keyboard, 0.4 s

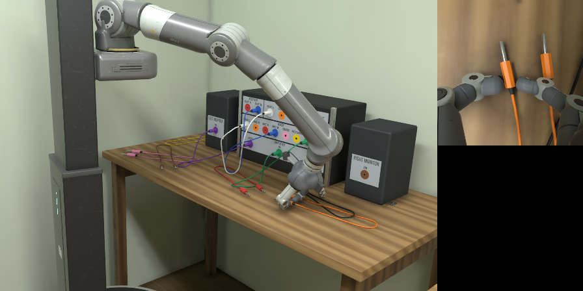R 251 592 1464, -25 87 43, 75 -11 65, 16, tips 0 -21 157, 30 125 157, 0 18 160, -30 125 156. Camera 599, 1 27 96, 100 -3 0

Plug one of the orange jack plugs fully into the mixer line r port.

> x8 thumb 0 2 -1 middle 0 -4 -1 ring 0 -1 1
